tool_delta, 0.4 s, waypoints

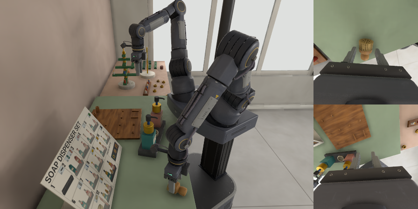R -101 391 1041, 0 100 0, 23 0 97, 33. L 71 623 478, 0 100 0, 48 0 88, 58. Base. Camera 672, 0 50 86, 100 0 0

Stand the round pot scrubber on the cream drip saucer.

R500500500 L501500526500500500500 B500500500
